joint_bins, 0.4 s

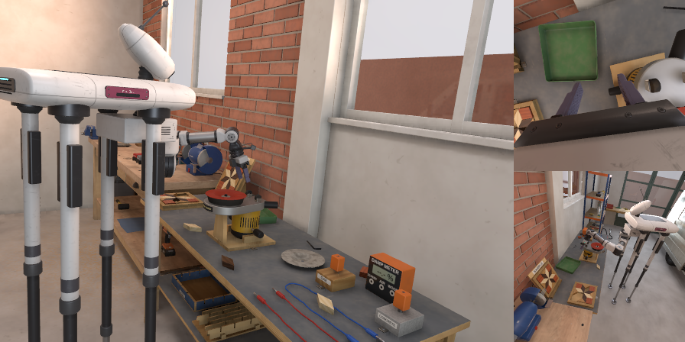R joints -67 94 79 114 92 80 -32, 753 49 250, 35 -11 -93, -29 -96 1, 64. Torso joints 686. Base. Camera -590 -1231 646, 73 65 -19, 68 -73 9

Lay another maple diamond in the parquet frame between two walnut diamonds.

173 136 126 134 121 126 125 149 128 128 128 128
